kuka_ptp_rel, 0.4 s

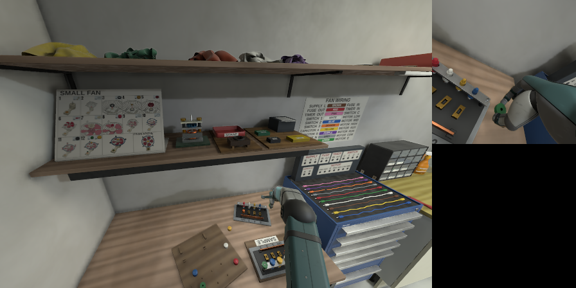R joints 20 65 60 18 0, 769 -240 100, 0 0 -100, 94 -34 0, 11, tips 15 29 124, 15 67 125, 7 44 66. Torso joints 704. Base. Camera 32 169 872, 92 -4 -39, -4 -100 0

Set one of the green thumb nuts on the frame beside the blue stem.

PTP_REL {A1 -1.75, A2 5.09, A3 -8.40, A4 2.88, A5 -0.02}
GRIP(0.0)
SET_thumb({thumb_x 0.2, thumb_y 1.1, thumb_z 0.1})
SET_index({index_x 0.5, index_y -1.4, index_z 0.1})
SET_middle({middle_x 0.1, middle_y 1.0, middle_z -1.7})
